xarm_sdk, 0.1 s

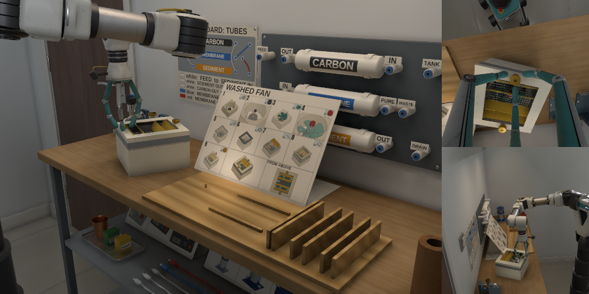R 473 -121 142, 0 0 -100, 85 52 0, 39, tips 0 -26 199, 23 13 200, -22 13 199. Base. Camera -600 -951 513, 86 39 -32, 41 -91 -1
arm.set_servo_cartesian([473.3, -120.9, 141.6, -179.9, -0.2, 121.5])
arm.set_gripper_position(189)
arm.move_thumb(0.0, -25.9, 199.5)
arm.move_index(22.6, 13.0, 199.6)
arm.move_middle(-22.0, 12.6, 199.5)
base.move(0.0, 0.0, 0.0)

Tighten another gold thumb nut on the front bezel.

arm.set_servo_cartesian([473.5, -121.4, 141.8, -179.9, -0.2, 124.0])
arm.move_thumb(0.0, -25.7, 199.4)
arm.move_index(22.7, 13.1, 199.5)
arm.move_middle(-21.4, 12.0, 199.4)
